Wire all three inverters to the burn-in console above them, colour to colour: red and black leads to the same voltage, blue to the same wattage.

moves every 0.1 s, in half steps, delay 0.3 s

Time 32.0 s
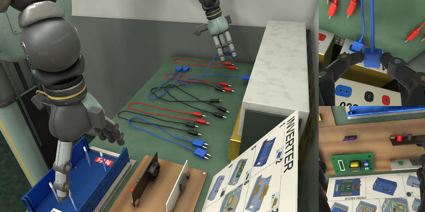C535 R458587333499600500541500591126t500425645i523574647m500574647r477574647e394492306 L559605497533594489514507599021t500520644i523422645m500482646r477422645e481529553

L526488482500530500500
L533486479500522500500
L537492477500514500500
L535500479
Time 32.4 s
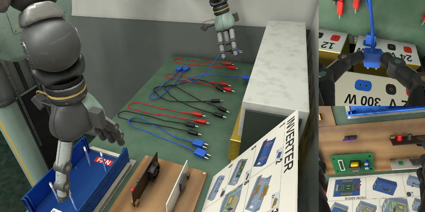C535 R458587333499600500541501591126t500425645i523574647m500574647r477574647e394492306 L565602494529594480540507591021t500520644i523422645m500482646r477422645e485528549

L523500489
L507498495
hold
hold
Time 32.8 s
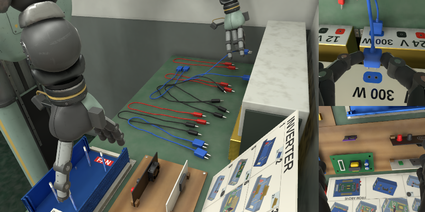C535 R458587333499600500541501591126t500425645i523574647m500574647r477574647e394492306 L573601489526594478548507587021t500520644i523422645m500482646r477422645e490529542

hold
L511498494500498500500
L523498491500496500500
L521496489
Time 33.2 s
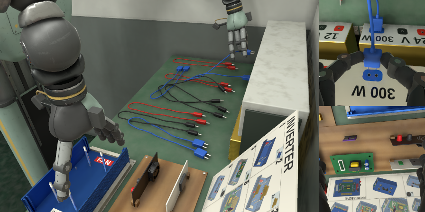C535 R457587333499600500541501591126t500425645i523574647m500574647r477574647e394492306 L573601489527594478548507588021t500520644i523422645m500482646r477422645e491529542

L513496492502498498500
L507496495
L506496497
L506496497
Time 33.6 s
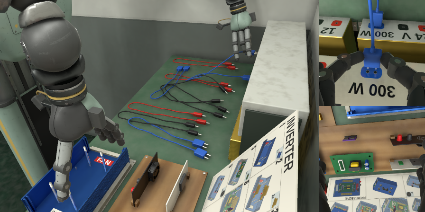C535 R458587333499600500541500591126t500425645i523574647m500574647r477574647e394492306 L578601487527594478546507588021t500520644i523422645m500482646r477422645e493529538

L503498495
L502498498500500500500t500484494i500501500m500525489
Lt500481492m500529485
Lt500477489m500534481
